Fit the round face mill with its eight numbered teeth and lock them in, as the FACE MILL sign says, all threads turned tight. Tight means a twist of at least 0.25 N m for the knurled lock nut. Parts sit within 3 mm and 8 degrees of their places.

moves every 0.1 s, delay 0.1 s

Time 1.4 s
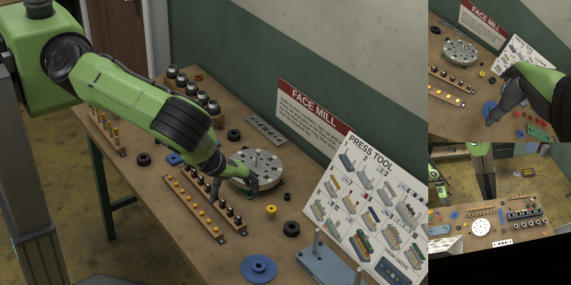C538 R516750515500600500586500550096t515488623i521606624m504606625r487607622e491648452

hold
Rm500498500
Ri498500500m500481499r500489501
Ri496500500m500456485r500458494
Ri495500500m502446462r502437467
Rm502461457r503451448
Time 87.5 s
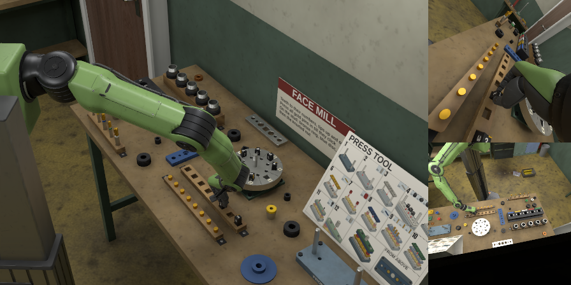C538 R511801559516598510447500585004t515532624i516558625m506544572r490540563e493692507

Rm500500497r500500497
hold
Rt501514496m500500497r500501497
hold
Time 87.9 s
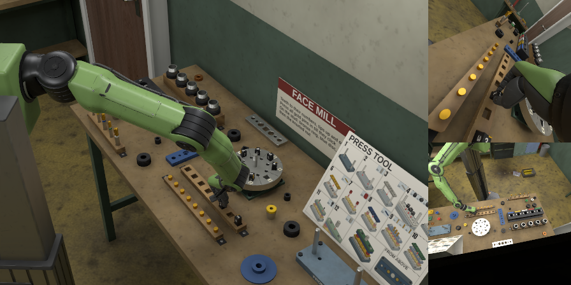C538 R511801559516598510447500585004t515532624i516558626m506544568r490540559e493692507

Rm500500497
Rm500500497r500501499
R499495500e499495499
R499486500m500501498r499501499e499487499
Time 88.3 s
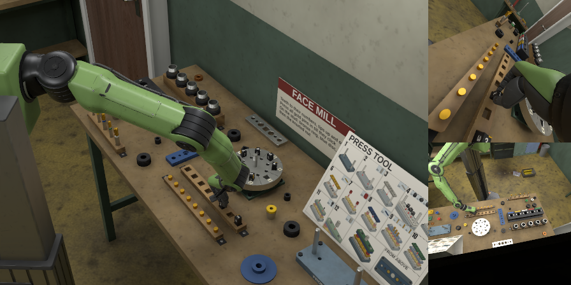C538 R510801559516598510447500585004t515532624i516558625m506544565r490542557e493692507

R499478500e500480500
R499474500e501476501
R499475500e500477501
R500480500e499480498
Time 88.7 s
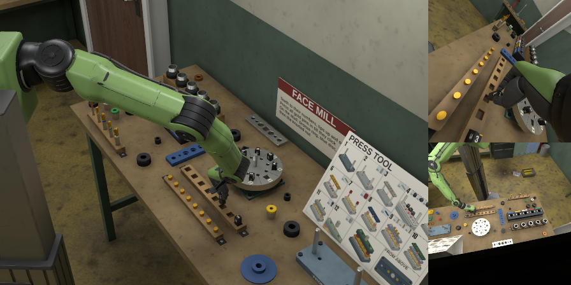C538 R510793559516598510447500585004t515532624i516558625m506545563r489543556e493684507

R500488500e499489498
R500496500
hold
hold
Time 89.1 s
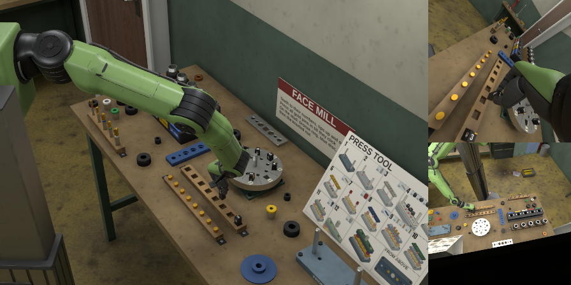C538 R510788559516598510447500585004t515532624i516558626m506545563r489543556e493679507

hold
R500499500
R502493501499497501500
R505487503498495503500
R513484509498498502500
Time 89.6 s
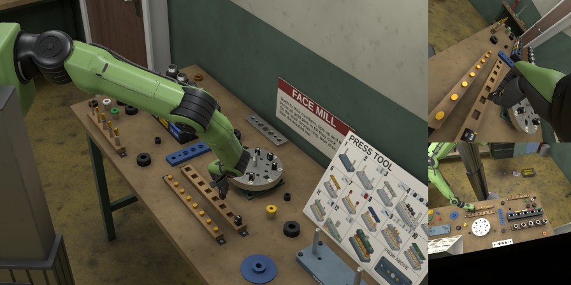C538 R511787559515598510446500584004t515532624i516558626m506545563r489543556e494678508

R522486515498504500500
R532492522500514495500
R540497526501524491500
R544498526503531489500
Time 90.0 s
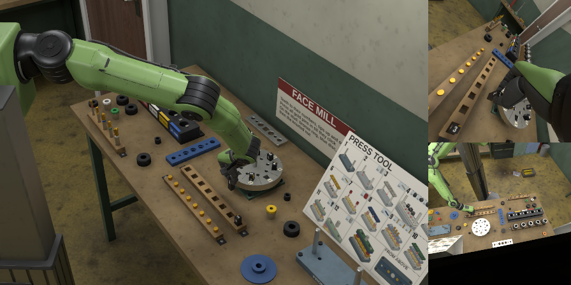C538 R520782565516598507451502587004t515532624i516558626m506545563r489543556e496675514

R544497523504534489500
R541497519505535490500
R538496515507535490500
R534496512507535491500
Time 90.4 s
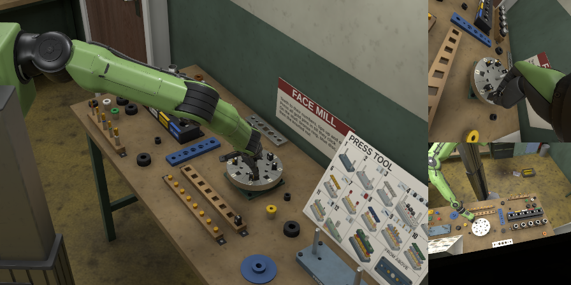C538 R536781573530595500490503599004t515532624i516558626m506545563r489543556e495679514

R530496509508536492500
R526496506508536492500
R523495504508535493500
R519495501508535494500
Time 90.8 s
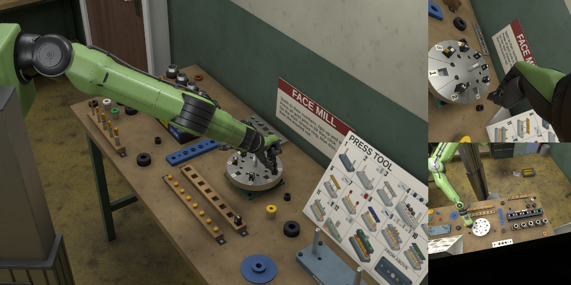C538 R552778577540591491545489588004t515532624i516558625m506545563r489543556e492687515

R516495500508535495500t502514496r500501500
R509497502506532496500
R503499503503530498500
R503498501504531500500
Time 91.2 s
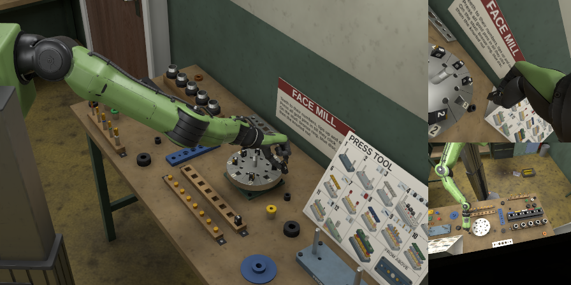C538 R558777577540590481580476555004t515532624i516558625m506545563r489543556e488699519

R506496498506534500500
R504496497506535502500
R497498498506535504500
R490500500506535505500
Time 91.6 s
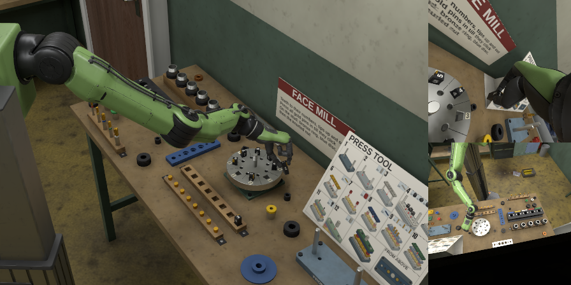C538 R560777576527592471596474509004t515532624i516558625m506545563r489544556e483708533

R483500502506535506500
R477500505506535507500
R471500507506534507500
R464500510505534506500
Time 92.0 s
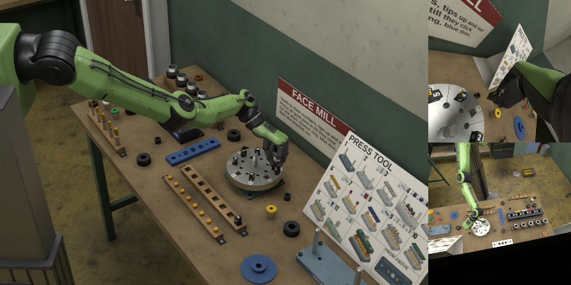C538 R552778578503596472589484458004t515532624i516558625m506545563r489544556e479708552

R458499513504534506500
R456498515502530506500
R458499515501524505500
R468505512500515502500
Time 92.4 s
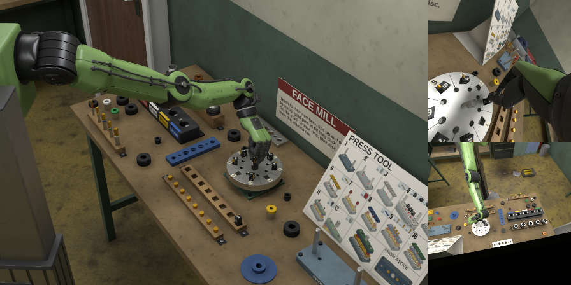C538 R535778583483597481560495420004t515532624i516558625m506545563r489544556e475702569

R480510507501507500500
R490513503
R497510501502499499500
R499507499
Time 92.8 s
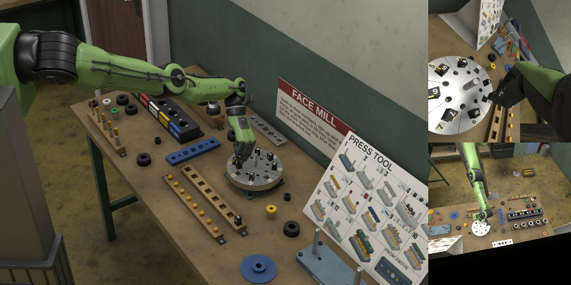C538 R525782587479596484548496412004t516532624i516558625m506545563r489544556e472701575

hold
hold
hold
hold
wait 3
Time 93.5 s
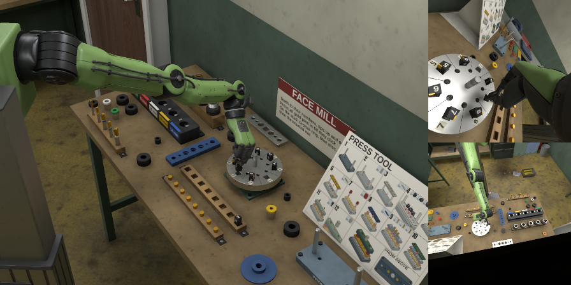C538 R525783587480597485549497413004t515532624i516558625m506545563r489544556e471702575

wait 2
R500503500501498500500
R500507500502497501500
R499507499502497500500
R499505499
R499505499
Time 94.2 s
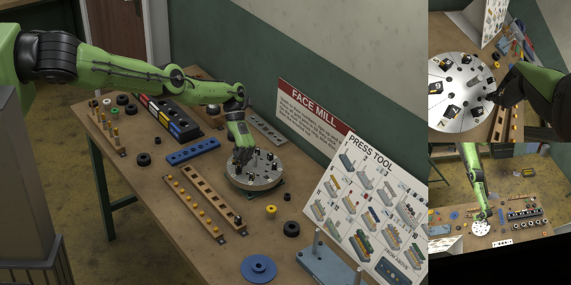C538 R525786587479597486552499415004t516532624i516558625m506545563r489544556e471701576

R500505500501499500500
R501505500501499499500
R500505500501499499500
R499504499
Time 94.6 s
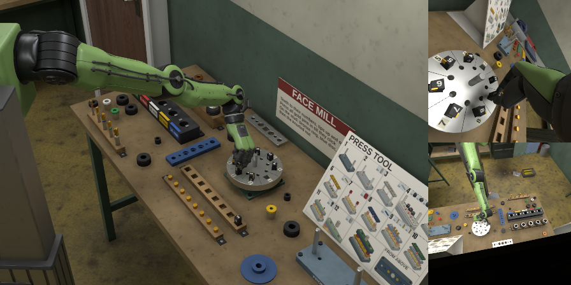C538 R525788587481597487553499415004t515532624i516558625m506545563r489544556e471703575

hold
hold
hold
hold
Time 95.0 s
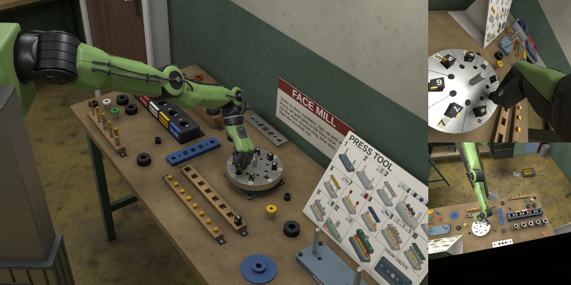C538 R525789587481597487554499416004t515532624i516558625m506545563r489544556e470703575

hold
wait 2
R499502500501500499500
R499506500501499499500
R499507499501499499500
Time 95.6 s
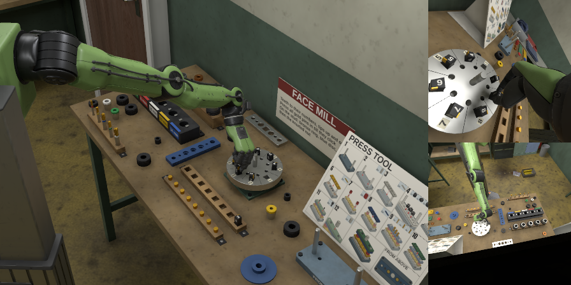C538 R525789587481597488553499415004t515532624i516558625m506545563r489544556e470703575

R499505499501499499500t501511497i502490497
R499503500t500504499i500496499
R499502500501499500500t500499500i500501500
Rt500498500i500502500
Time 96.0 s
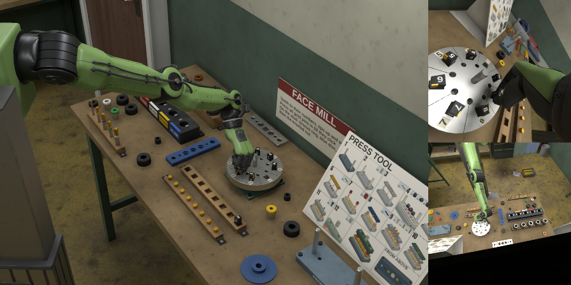C538 R525792587483598489555500416005t515532624i516559626m506545563r489544556e470704575

Rt500497500i500503500
Rt500496500i499504500
R500498500t500495500i499507500m500498503r500498504
R500493500499502500500t500498500m500499504r501497506
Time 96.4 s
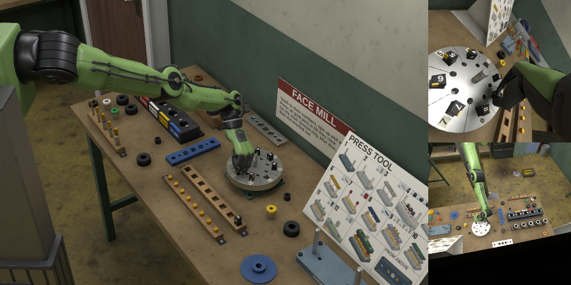C538 R525792587482598489555500416012t515528624i515563626m506545563r489543556e470704575

R501487499498504502500m500499507r501497507
R503478499497505503500r500499505
R508472498497503504500m500500503r500500504
R524479492498491503500m500500502
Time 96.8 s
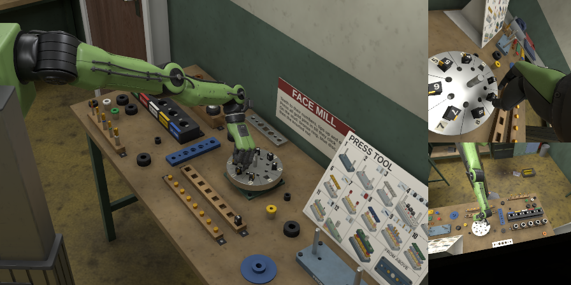C538 R525787586480597487551500414015t515526624i515568626m506543569r490540563e471701576

R538492485500478501500m500500502
R542503480499469500500m500500502
R540509480497466499500m500500502
R536511481495465497500m500500502
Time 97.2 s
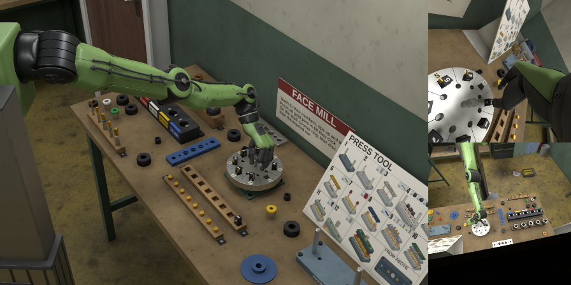C538 R541782580483596478576499435014t515526624i515568626m506543572r490540566e476701569

R534511482494465494500m500500502
R532510484495465493500
R529509485495464493500
R524506488496464493500
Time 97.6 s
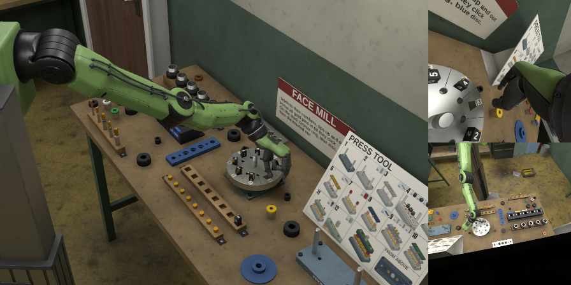C538 R556787572504594467597489481014t515526624i515568626m506543574r490540566e478708553

R518504491496464494500
R511503493496465495500
R506502494497464497500
R500502494497464499500
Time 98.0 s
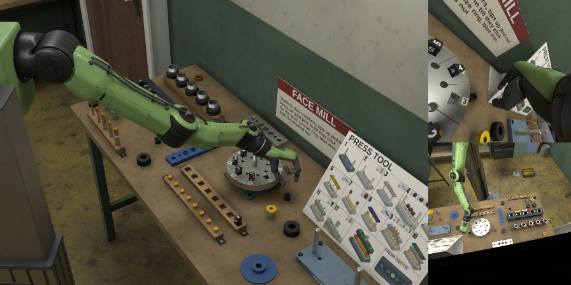C538 R564788568528591469593482533014t515526624i515568626m506543574r490540566e481709534

R495502494497464500500
R490502494496465502500
R485502493496465503500
R481501491496465504500
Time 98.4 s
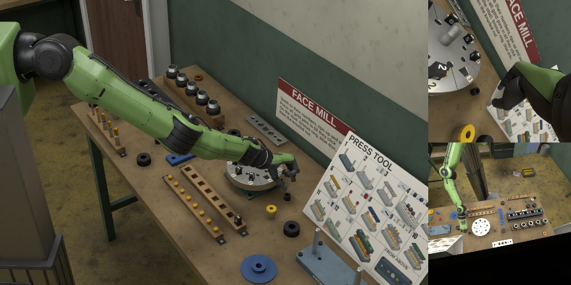C538 R562789566540590482564486576014t515526624i515568626m506543574r490540566e484703519

R479500488496464504500
R477498486495464504500
R475496484495465504500
R473494482496465504500
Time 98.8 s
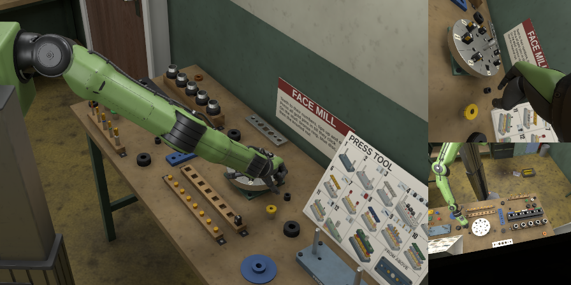C538 R553789562541591498518495598014t515526624i515568626m506543574r490540566e487696511

R472493480497464503500
R474491478498464501500
R474489476500464500500
R468491473502465500500
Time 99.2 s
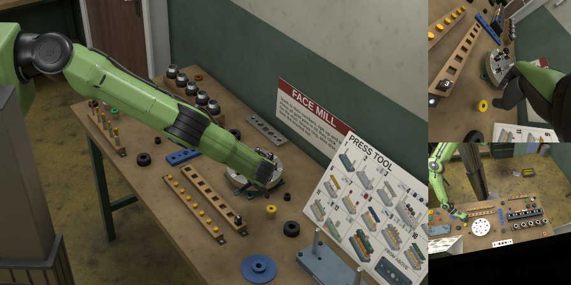C538 R543786555536592512472499596014t515526624i515568626m506543574r490540566e489689507

R462496471503467500500
R461504472504475499500
R466512476504485499500
R478518486502497498500
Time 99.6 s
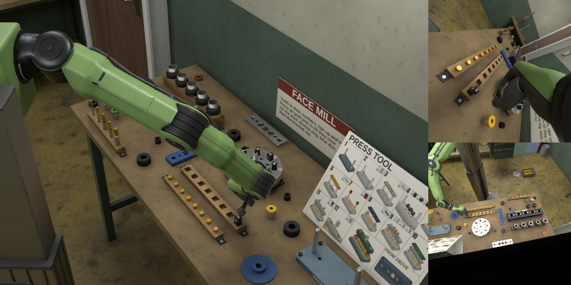C538 R526786543527591532431496572014t515526624i515568626m506543574r490540566e489686502

R490520495501505497500
R497518500501508497500
R499514500500506498500
R499507500500504499500
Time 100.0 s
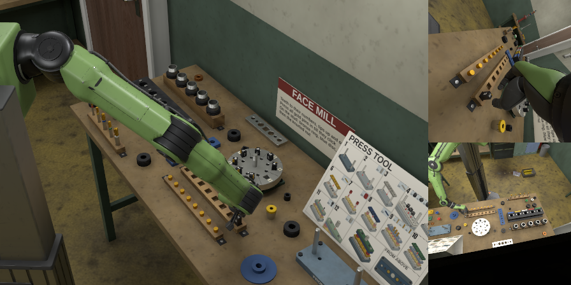C538 R522793540533589532435497576014t515526624i515568626m506543574r490540566e484692497

hold
R500500500
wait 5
R500500501
hold
hold
hold
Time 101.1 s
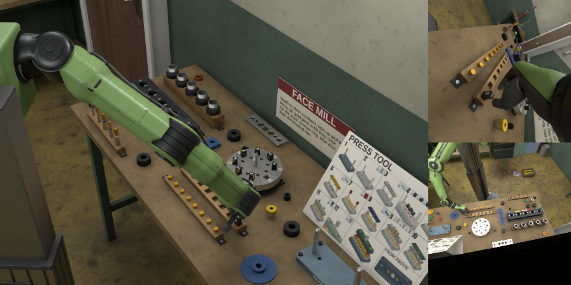C538 R522795541534589531437497577014t515526624i515568626m506543574r490540566e483693497

R499504500500501499500
R498509500500503498500
R498513500500505497500
R499513501500505497500t500504500i501494499
R499511500500505498500t500505500i501493499
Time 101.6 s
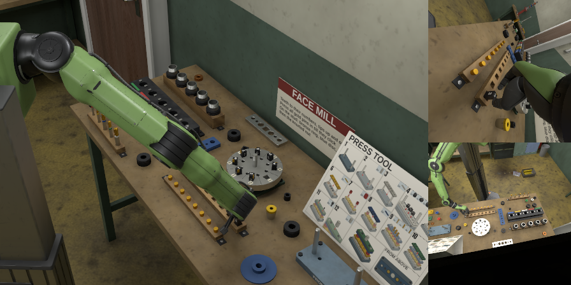C538 R522798541537588530440499580014t515526624i515568626m506543574r490540566e482696496

R500508500500503498500
R500504500500502499500t500504500i500496500
Rt500504500i500497500
Rt500499500i500496500
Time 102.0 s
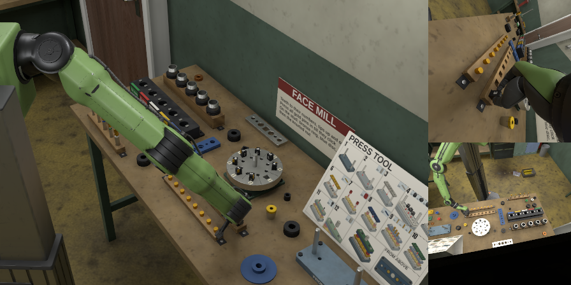C538 R522801540541587528444500583006t515531624i516561625m506543574r490540566e479699496

Rt500503499i500497499
Rt501509497i501492497m500500498r500500498
Rt502515495i502489495m500500497r500500497
Ri502489496m500500497r500500497
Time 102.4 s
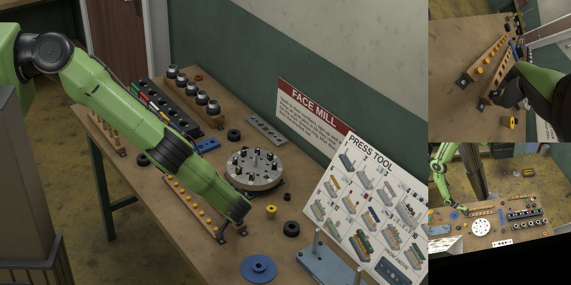C538 R522801541541587528444500583005t515532624i516559625m506543574r490540565e479699496

Rt501514496i502488496m500500497r500500497
Rt501513496m500500497r500500497
R500499500500499500500m500500497r500500497
R500493500500497501500
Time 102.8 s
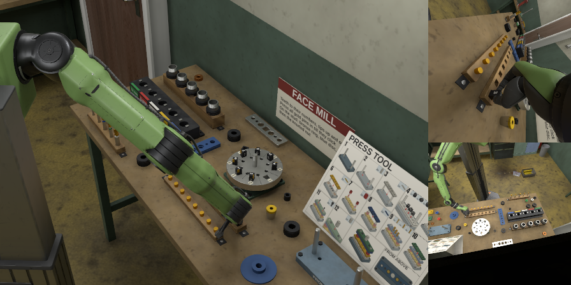C538 R522801541541587528444500583003t515533624i516560625m506543570r490540561e479699496

R501486500500494502500m500500497r500501497
R503476500499491504500
R506469502498489505500m500500497r500501498
R513467511497492505500
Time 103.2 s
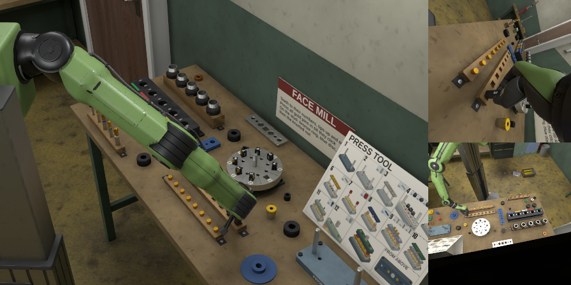C538 R522796541536588530437499578003t515533624i516559625m507544566r490541558e483694497

R520471523495498504500m500501498r500501499
R524483535493509500500
R525495541493518496500
R522502539494523493500
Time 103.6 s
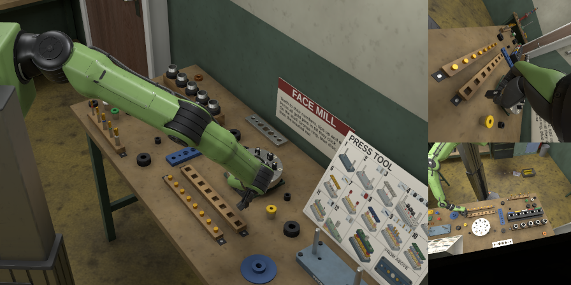C538 R530785549531592525436501577004t515533624i516559625m507544564r490542556e491684504

R517503534495524492500
R514503530497525490500
R511502527499525489500
R508500523500525488500
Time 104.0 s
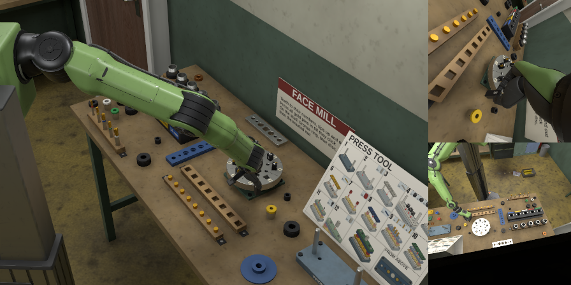C538 R538786563546589504466513593004t515533624i516559625m507545564r490542556e493682510

R505496520500526488500
R505493519502528488500
R507490519504530488500
R508488518506532490500
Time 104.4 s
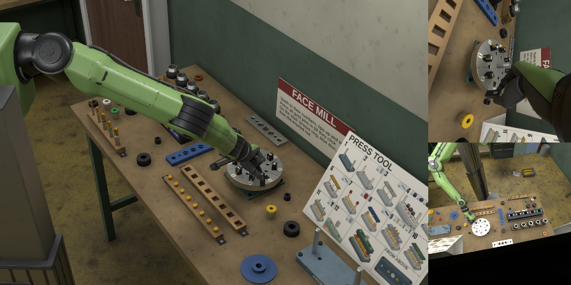C538 R541784571558580485506515599004t515533624i516559625m507545564r490542556e491687511

R508487518507534492500
R508487518507535494500
R507487517508535496500
R504490514509533499500
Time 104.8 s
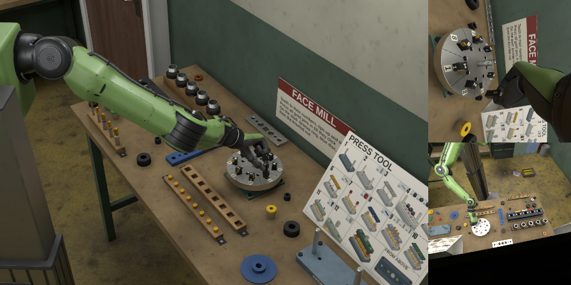C538 R544779578554576464553502585004t515533624i516559625m507545564r490542556e486700516

R503494511509530501500
R503504506508520502500
R503513503507511503500
R503515500504504503500
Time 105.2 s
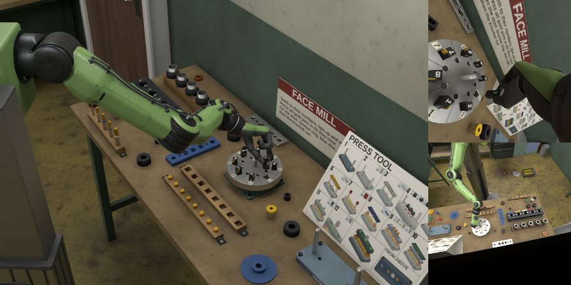C538 R545778583536582455583494556004t515533624i516559625m507545564r490542556e481709528

R502511499502500502500
R500505499
R499501500
hold
